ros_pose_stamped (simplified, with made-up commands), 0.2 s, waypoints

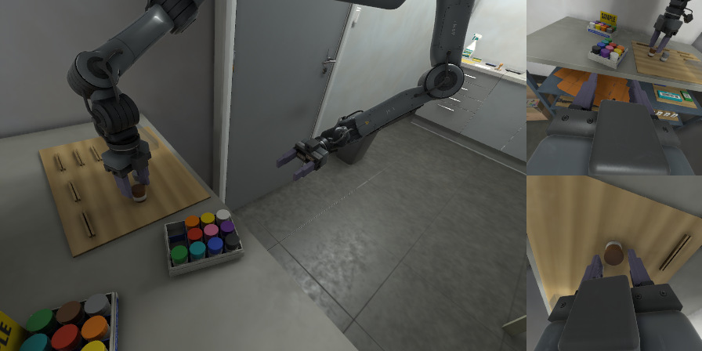R 377 -573 53, 0 0 -100, 88 -48 0, 48. L 332 -160 103, 57 -79 -21, -81 -59 0, 60. Base. Camera 876 -345 527, -76 16 -63, 9 99 14
right_pose: {position: {x: 0.3765, y: -0.5732, z: 0.0528}, orientation: {x: -0.859, y: -0.512, z: 0.002, w: 0.001}}
right_gripper: {position: 0.0483}
left_pose: {position: {x: 0.3317, y: -0.1600, z: 0.1031}, orientation: {x: 0.692, y: -0.353, z: 0.560, w: 0.287}}
left_gripper: {position: 0.0596}
base: {forward: 0.0000, left: 0.0000, turn_left: 0.000}

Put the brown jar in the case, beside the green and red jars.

right_pose: {position: {x: 0.3764, y: -0.5734, z: 0.0517}, orientation: {x: -0.858, y: -0.514, z: 0.001, w: 0.001}}
right_gripper: {position: 0.0083}
left_pose: {position: {x: 0.3318, y: -0.1598, z: 0.1031}, orientation: {x: 0.692, y: -0.353, z: 0.560, w: 0.287}}
base: {forward: -0.0001, left: 0.0000, turn_left: 0.000}
